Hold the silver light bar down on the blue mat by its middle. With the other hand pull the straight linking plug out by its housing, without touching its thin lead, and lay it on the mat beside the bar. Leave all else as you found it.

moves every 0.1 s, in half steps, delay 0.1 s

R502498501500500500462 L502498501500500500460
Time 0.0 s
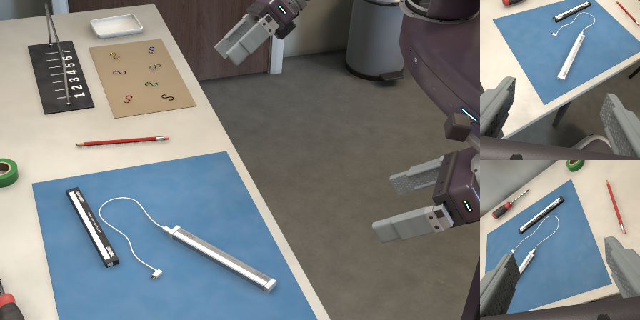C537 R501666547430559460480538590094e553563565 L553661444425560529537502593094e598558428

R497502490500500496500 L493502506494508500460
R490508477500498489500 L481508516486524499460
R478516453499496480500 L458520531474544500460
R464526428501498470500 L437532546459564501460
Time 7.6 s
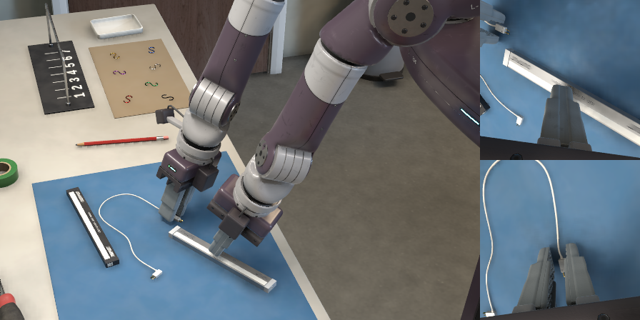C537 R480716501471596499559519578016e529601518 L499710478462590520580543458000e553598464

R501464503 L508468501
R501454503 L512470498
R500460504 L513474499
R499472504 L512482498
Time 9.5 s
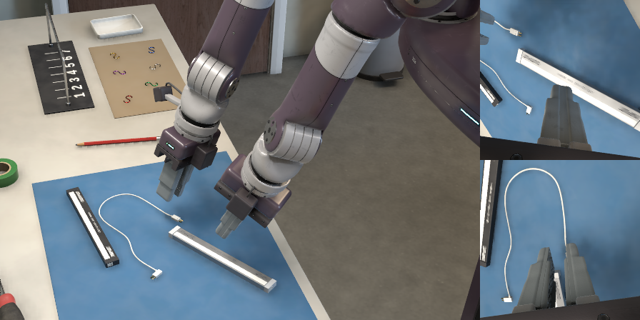C537 R479705502471596498559520578021e530591520 L502701477463591520580542457003e556588463

R513426527487496510540 L549426479500500500540
R525426534486496509534 L562428475500500500540
R535436536486496509500 L567440477500500500521e549436485
R535454531489496506500 L561458481
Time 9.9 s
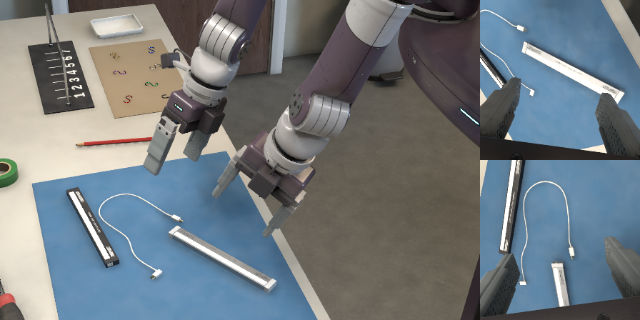C537 R481692507465593489556530577094e535578527 L510687473462590521579543457083e565574460

R526474521494498504500 L544476487
R515488512497500501500 L524490493
hold
L504498500
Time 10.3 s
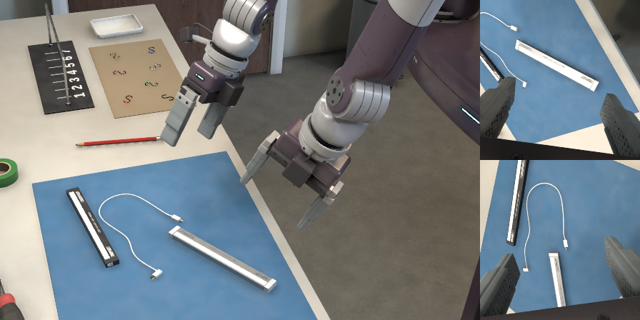C537 R486685512461591483553537576094e542572533 L519681470462590520579543457094e572567459

hold
hold
hold
hold
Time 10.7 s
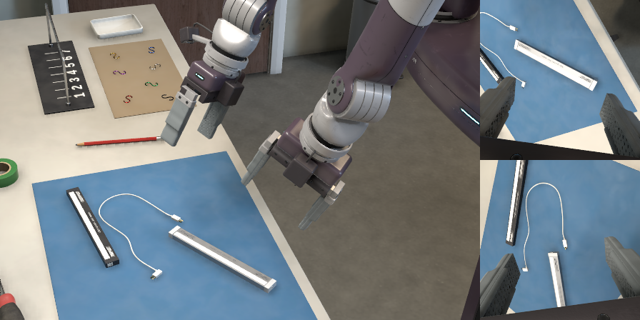C537 R486685512462591483553537576094e542572533 L520681470462590520579543457094e572566459

R504498501
hold
hold
R503498499
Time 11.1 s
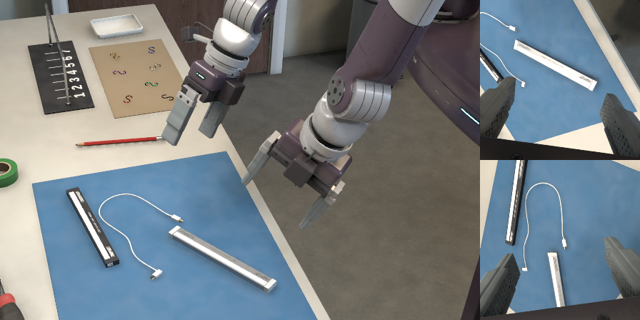C537 R486685512462591483553537576094e542571533 L520681470463590520579543457094e572566459

hold
hold
hold
hold
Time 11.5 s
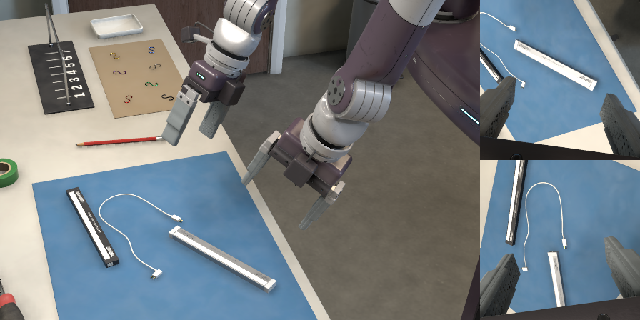C537 R487685512462591483553537576094e542571533 L520681470463590520579543457094e572566459

hold
hold
hold
hold
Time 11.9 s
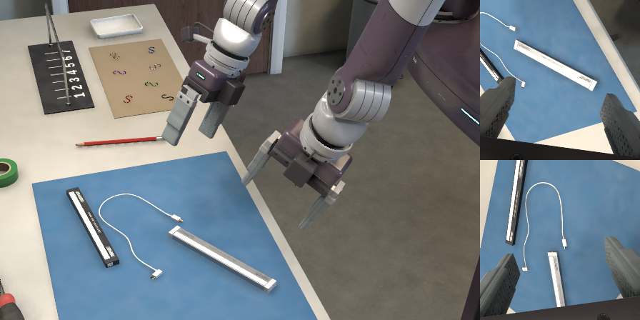C537 R487685512462591483553537576094e542571533 L520681470463590520579543457094e572566459

done
